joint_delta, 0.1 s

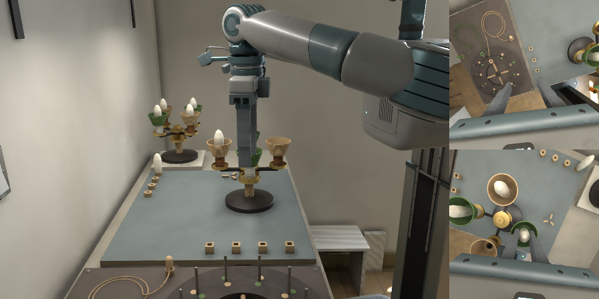R joints 104 35 -93 124 -82 88 -92, 499 -120 223, 9 0 -100, 0 -100 0, 27. L joints 103 49 -84 100 -79 104 -148, 594 300 295, 0 0 -100, -37 -93 0, 70. Torso joints 741. Base. Camera 760 1056 564, -15 -94 -31, -99 16 -3

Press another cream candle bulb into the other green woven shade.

R482500490503478491502473 L499499500497499500498500 B500500500
